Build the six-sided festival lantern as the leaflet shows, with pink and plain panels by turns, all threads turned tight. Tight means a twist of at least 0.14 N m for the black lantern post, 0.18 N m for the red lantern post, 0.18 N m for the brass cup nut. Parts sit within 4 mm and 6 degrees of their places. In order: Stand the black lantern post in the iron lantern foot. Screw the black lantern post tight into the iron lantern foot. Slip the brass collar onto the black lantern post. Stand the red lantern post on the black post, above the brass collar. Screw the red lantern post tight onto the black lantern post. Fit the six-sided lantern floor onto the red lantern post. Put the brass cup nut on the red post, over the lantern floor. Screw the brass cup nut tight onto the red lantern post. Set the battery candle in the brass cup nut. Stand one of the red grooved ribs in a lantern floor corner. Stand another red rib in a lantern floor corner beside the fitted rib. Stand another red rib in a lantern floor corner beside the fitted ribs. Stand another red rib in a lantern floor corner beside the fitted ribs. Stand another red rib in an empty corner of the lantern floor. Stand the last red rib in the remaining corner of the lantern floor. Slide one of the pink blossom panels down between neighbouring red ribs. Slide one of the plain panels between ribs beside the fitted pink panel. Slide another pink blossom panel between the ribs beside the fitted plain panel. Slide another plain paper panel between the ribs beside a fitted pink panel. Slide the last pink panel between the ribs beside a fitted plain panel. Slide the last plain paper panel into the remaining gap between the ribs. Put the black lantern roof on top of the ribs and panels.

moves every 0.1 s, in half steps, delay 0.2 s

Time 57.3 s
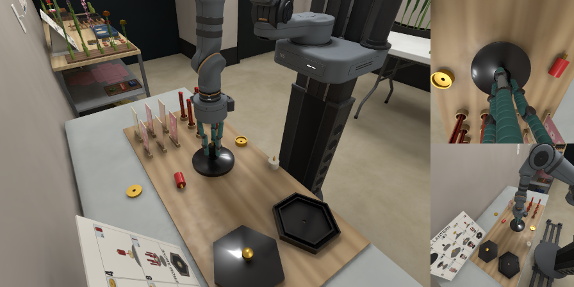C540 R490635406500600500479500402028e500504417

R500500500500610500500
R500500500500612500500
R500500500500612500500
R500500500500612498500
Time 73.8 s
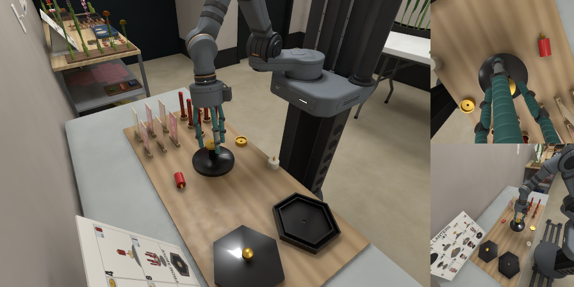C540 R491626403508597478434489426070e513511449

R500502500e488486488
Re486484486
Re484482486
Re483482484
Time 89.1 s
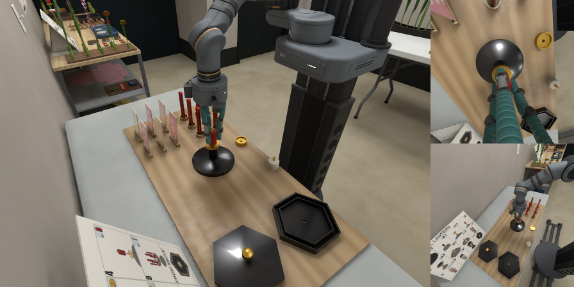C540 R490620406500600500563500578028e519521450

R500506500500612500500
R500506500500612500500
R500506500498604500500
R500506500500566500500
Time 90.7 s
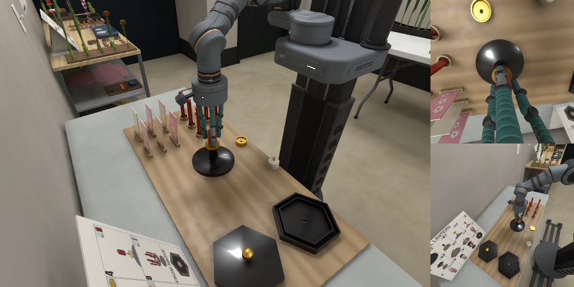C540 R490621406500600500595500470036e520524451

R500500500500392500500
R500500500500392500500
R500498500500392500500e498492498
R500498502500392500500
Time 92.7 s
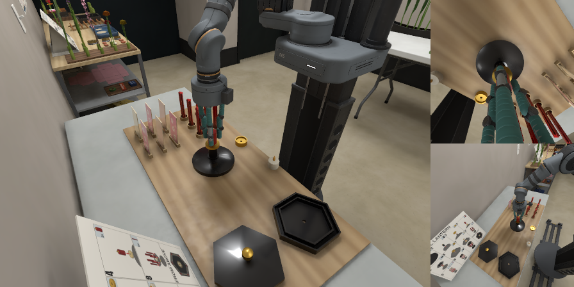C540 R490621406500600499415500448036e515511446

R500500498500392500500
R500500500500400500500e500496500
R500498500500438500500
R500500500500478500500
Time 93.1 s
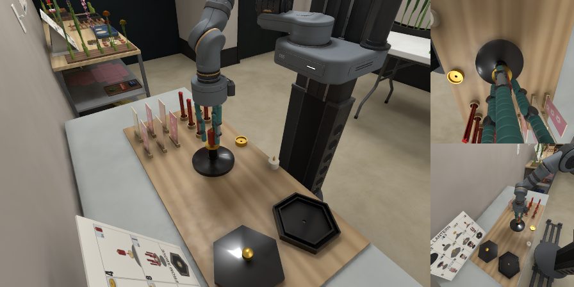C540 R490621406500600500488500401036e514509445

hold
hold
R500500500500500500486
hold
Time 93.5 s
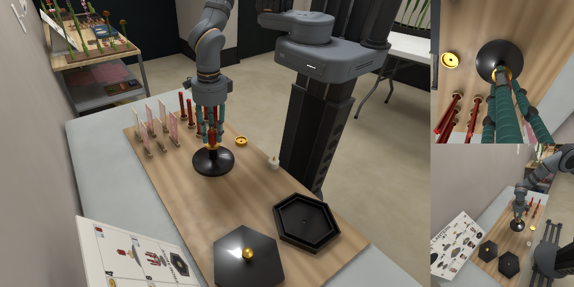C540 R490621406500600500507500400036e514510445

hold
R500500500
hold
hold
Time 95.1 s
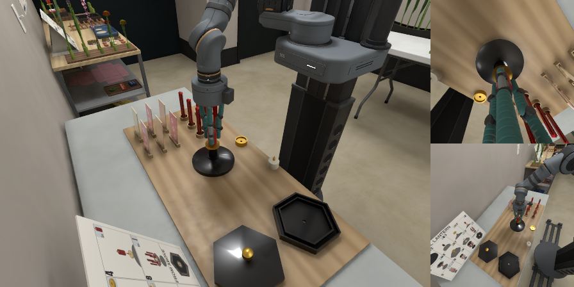C540 R490621406500600500404500473028e515512446

R500500500500612500500
R500500500500612500500e507512507
R500500500500610500500
R500500500500610500500
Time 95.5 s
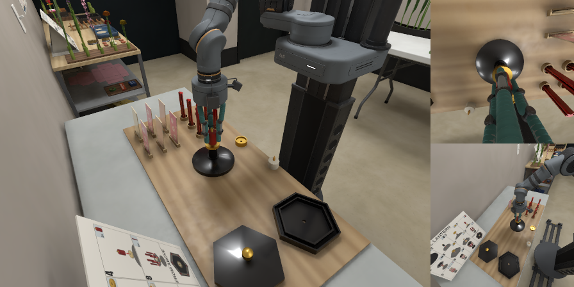C540 R490621406500600500410500544028e516514447

R500500500500612500500
R500500500500612500500e507512509
R500500500500612500500
R500500500498612500500
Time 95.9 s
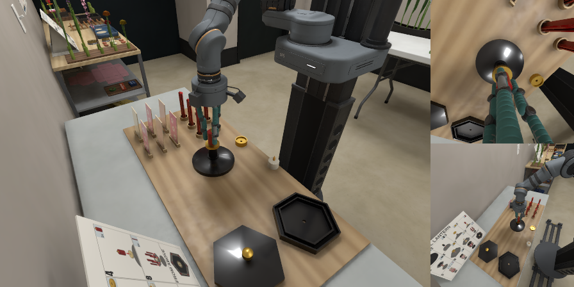C540 R490621406500600500482499598028e517517448

R500500500500612500500e507512507
R500500500500610500500
R500500500498612500500
R500500500498612500500e507516507
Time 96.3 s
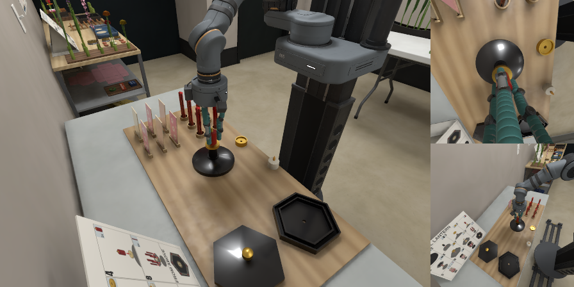C540 R490621406500600500560500580028e518519449

R500500500500612500500
R500500500500610500500
R500500500500610500500
R500500500500612500500e507520505
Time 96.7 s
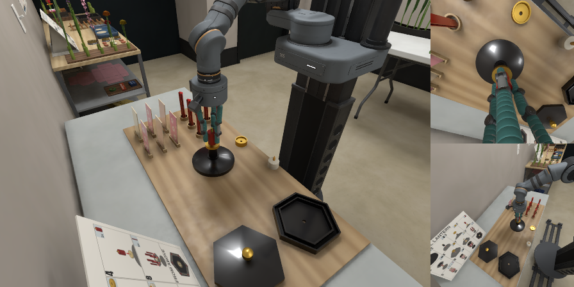C540 R490621406500600500600500509028e519522450

R500500500500604500500
R500500500500566500500
hold
R500500500500504500500
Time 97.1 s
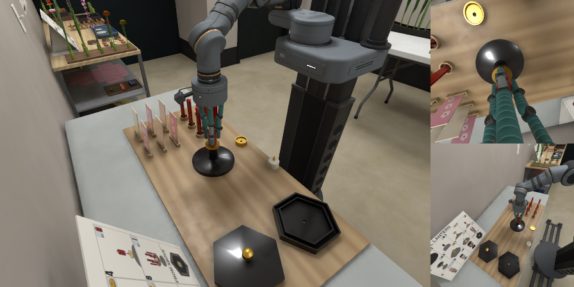C540 R490621406500600500583500444028e520526451

hold
hold
R500500500500500500510
R500500500500500500508
hold
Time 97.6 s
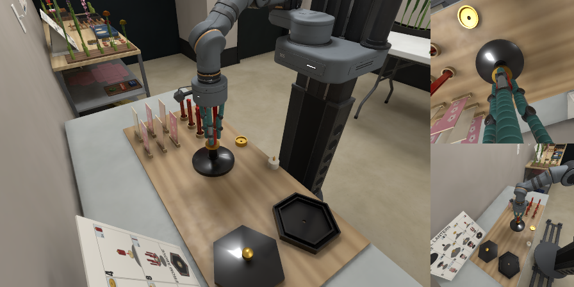C540 R490621406500600500582500442028e521526451

hold
R500500500500492500500
R500500500500454500500
R500500500500412500500
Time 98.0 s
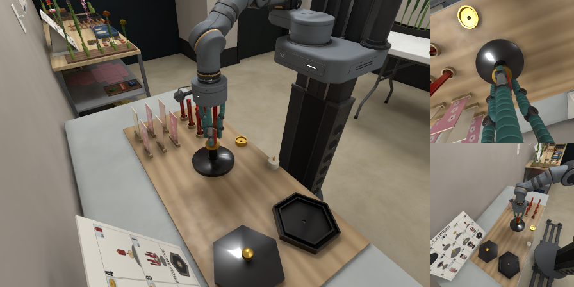C540 R490621406500600500582500442036e521526451

R500500500500392500500
R500500500500390500500e495488497
R500500500500390500500
R500500500500388500500
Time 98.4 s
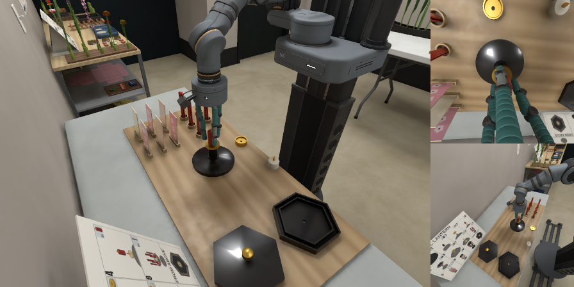C540 R490621406500600500600500502036e519522451

R500500498500388500500
R500500500500390500500e495492495
R500500500500390500500
R500498502500388500500
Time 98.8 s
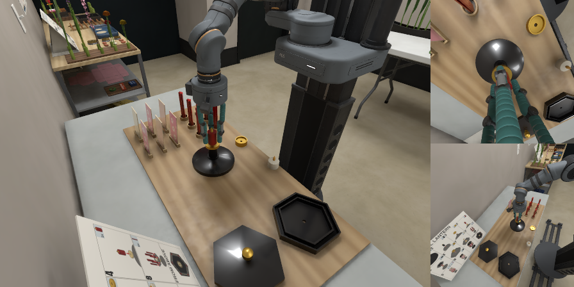C540 R490621406500600500573500568036e518520450

R500500500500388500500
R500500500500390500500e495488497
R500500500500390500500
R500498500500388500500
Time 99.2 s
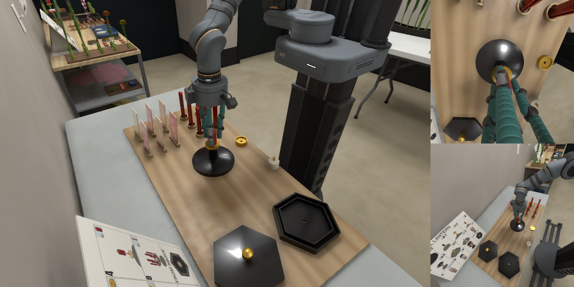C540 R490621406500600500489500599036e517517449

R500500500500388500500e495494495
R500502500500390500500
R500500500500390500500
R500500500500390500500
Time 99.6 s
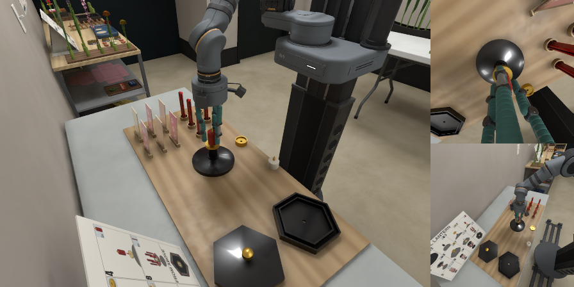C540 R490621406500600500420500559036e516515448

R500500500500388500500e495494495
R500500502502388502500
R500500500500390502500
R500500498500390500500
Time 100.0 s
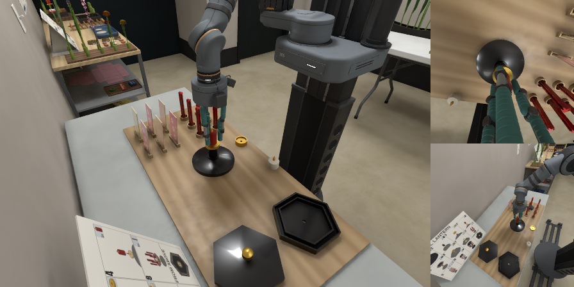C540 R490621406500600500400500491036e515513447

R498500500500388500500e496492499
R498500500500388500500
R502498502502390500500
R502498500500396502500
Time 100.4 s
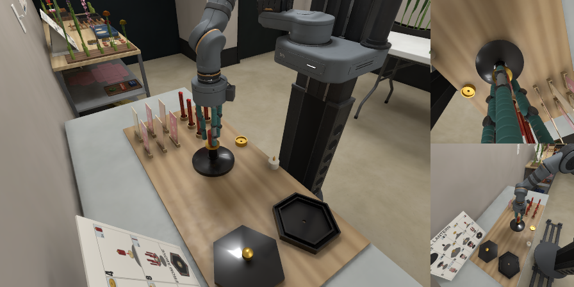C540 R490621406500600499448499415036e514510446

R500502500500434500500
hold
hold
hold
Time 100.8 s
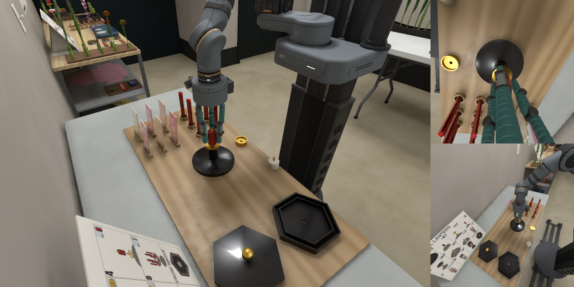C540 R490621406500600500505500400036e513509444

R500500498500500502486
hold
R500500500500500500500
hold
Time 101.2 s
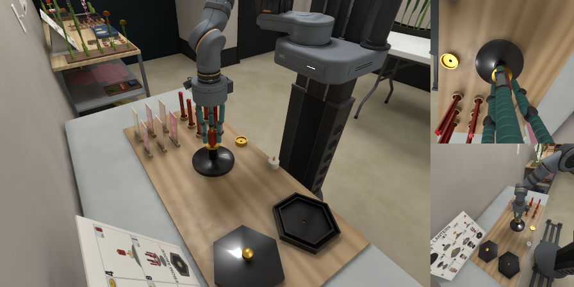C540 R490621406500600500505500400030e514509444

hold
hold
R500500500500500500490
hold
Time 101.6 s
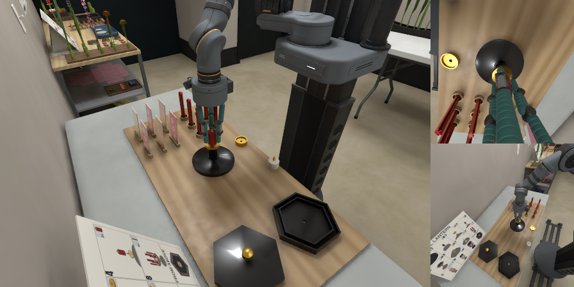C540 R490621406500600500505500400029e513509444

R500500500500526500500e505508505
R500500500500570500500
R500500500500600500500
R500500500500610500500
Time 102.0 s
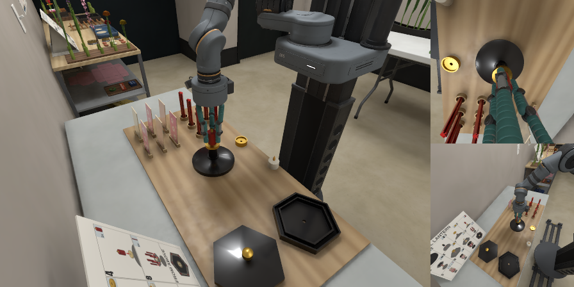C540 R490621406500600500481500402028e514510445

R500500500500612500500e505512505
R500500500500610500500
R500500500498610500500
R500500500498612498500
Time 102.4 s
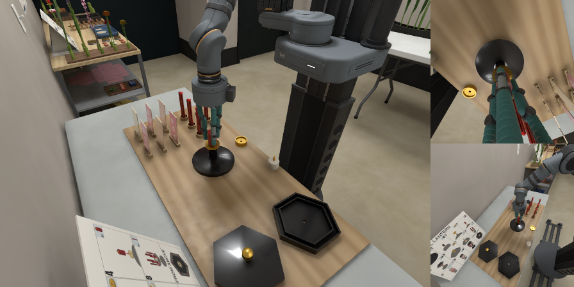C540 R490621406499600501416500446028e515512446

R500500500500612498500e503512508
R500500500500612500500
R500500500498612500500
R500500500498612500500
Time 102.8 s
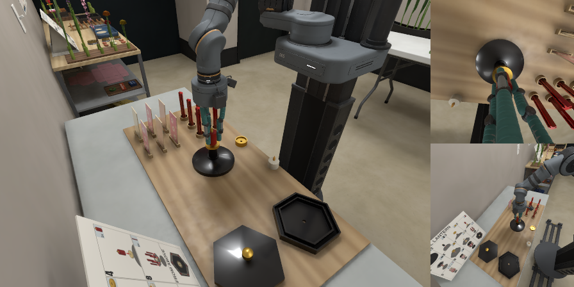C540 R490621406500600500404500526028e516514447

R500500500500612500500e507516507
R500500500500612500500
R500500500498612500500
R500500500500610500500
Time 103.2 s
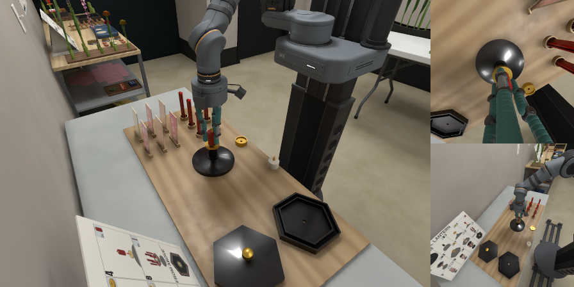C540 R490621406500600500455500589028e517517448

R500500500500612500500
R500500500500612500500e507512509
R500500500500610500500
R500500500500610500500
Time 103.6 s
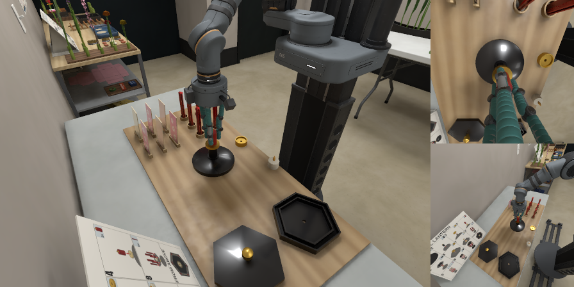C540 R490621406500600500525500597028e517518449

R500500500500612500500e509516509
R500500500500612500500
R500500500500612500500
R500500500500612500500
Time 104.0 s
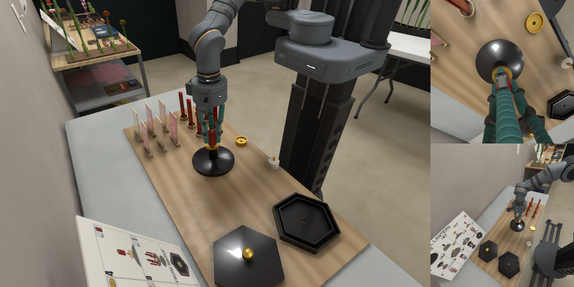C540 R490621406500600500593500538028e519522450

R500500500500612500500
R500500500500612500500e507518505
R500500500500586500500
R500500500500542500500
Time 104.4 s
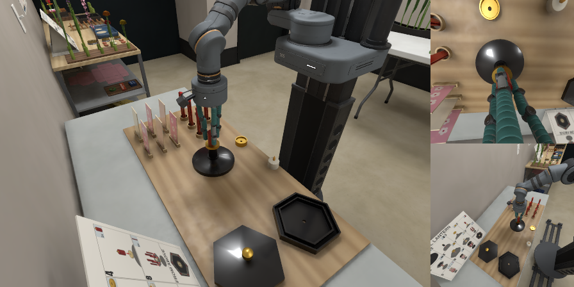C540 R490621406500600500594500466028e520523451

hold
hold
R500500500500500500510
R500500500500500500508
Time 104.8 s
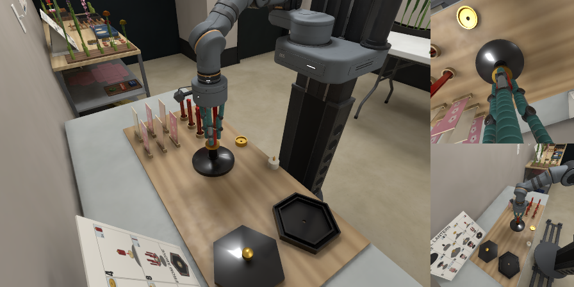C540 R490621406500600500581500441028e521526451

hold
hold
R500500500500492500500
R500500500500454500500
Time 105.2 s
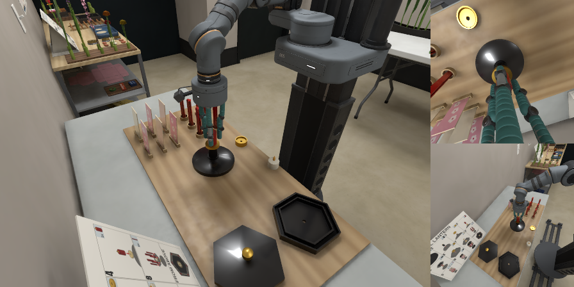C540 R490621406500600500581500441036e521526451

R500500500500412500500
R500500500500392500500
R500500500500390500500e495488497
R500500498500388500500
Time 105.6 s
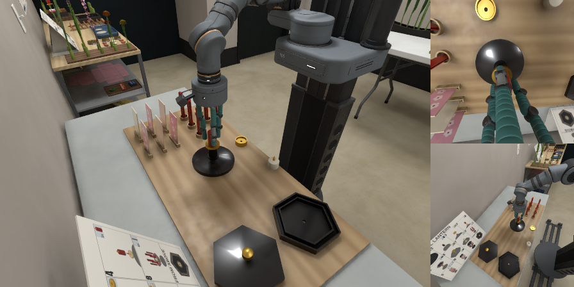C540 R490621406500600500600500490036e520523451

R500500500500388500500
R500500500500388500500e498490498
R500500500500390500500
R500500500500390500500
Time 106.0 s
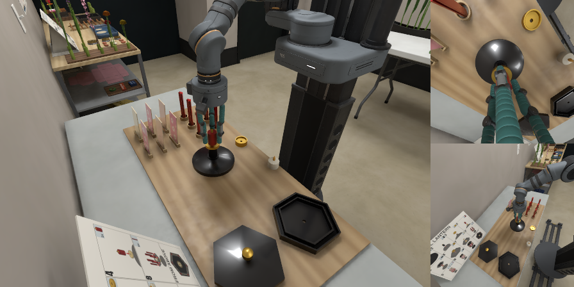C540 R490621406500600500574500567036e519520450

R500500500500388500500
R498500500500388500500
R500498500500388500500e495492495
R500498500500390500500
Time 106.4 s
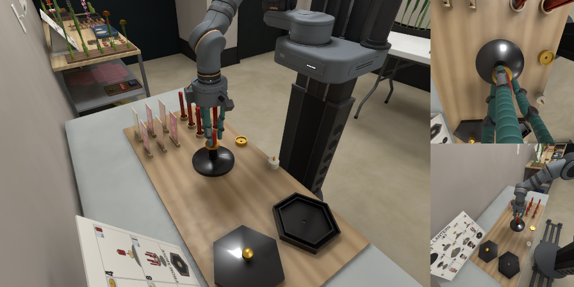C540 R490621406500600500500500600036e517517449

R500500500500390500500
R500500500500388500500
R500500500500388500500e495494495
R500500500500390500500
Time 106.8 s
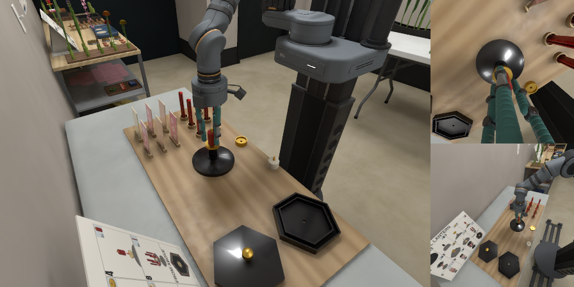C540 R490621406500600500426500568036e516515448

R500500500500390500500
R500500500500388500500
R500500500500388500500
R500500500500390502500e499496496
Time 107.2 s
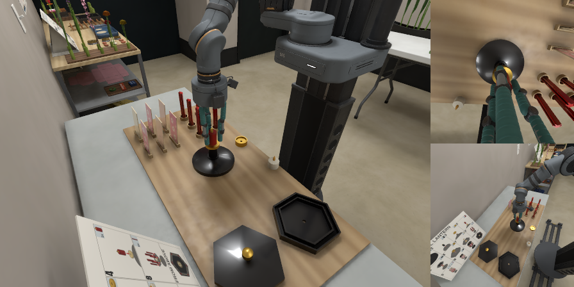C540 R490621406500600500400500492036e515513447

R500500500500390502500
R500500500502388500500
R500500500502388500500
R500500500500388500500e497496496
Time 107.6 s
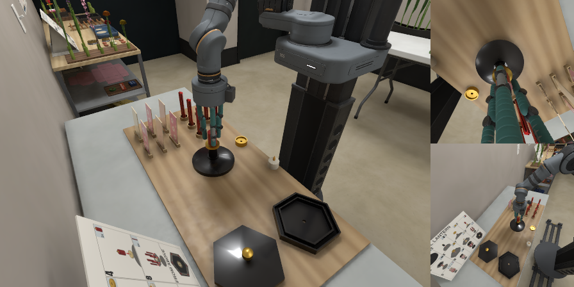C540 R490621406500600500439500421036e514511445

R500500500500396500500
R500500502500434500500
hold
R500500500
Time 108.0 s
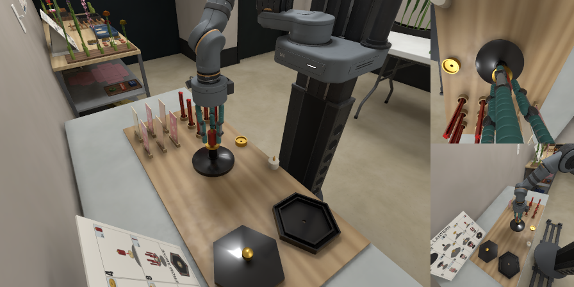C540 R490621406500600500504500400036e513510444

hold
hold
hold
R500500500500500500486
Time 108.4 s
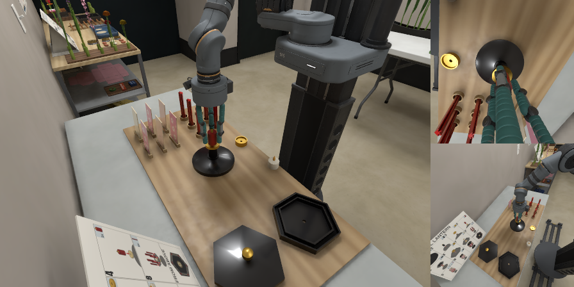C540 R490621406500600500505500400036e514510444

R500500500
hold
hold
hold
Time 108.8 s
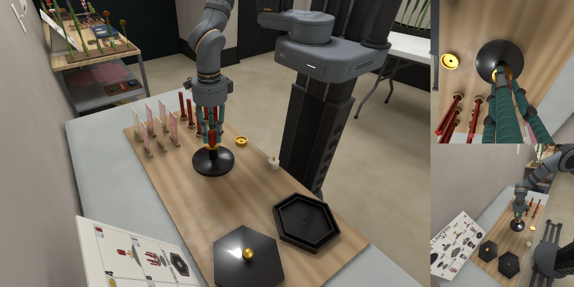C540 R490621406500600500505500400029e514510445

hold
hold
R500500500500500500490
R500500500500524500500
R500500500500568500500
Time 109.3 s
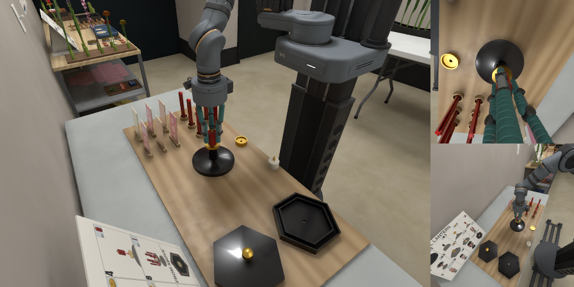C540 R490621406500600500505500400028e514510445

R500500500500600500500
R500500500500610500500e505514505
R500500500500612500500
R500500500500612500500
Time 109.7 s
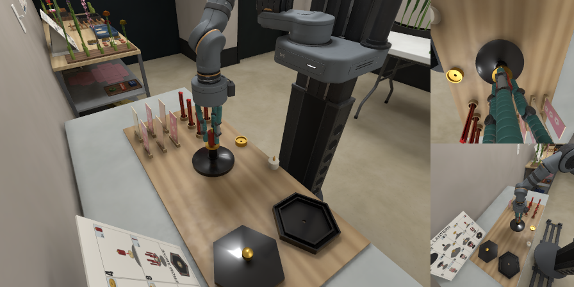C540 R490621406500600500453500412028e514511445

R500500500500612500500
R500500500500612500500e505510505
R500500500500612500500
R500500500500612500500
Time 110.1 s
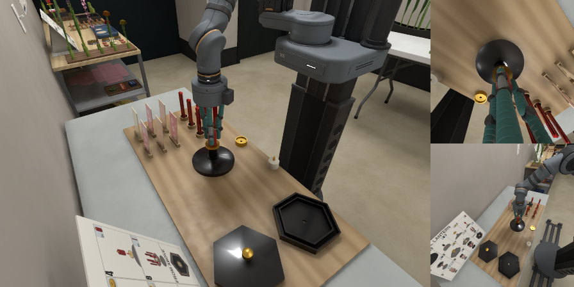C540 R490621406500600500403500475028e515513446

R500500500500612500500e505514503
R500500500500612500500
R500500500500610500500
R500500500500610500500
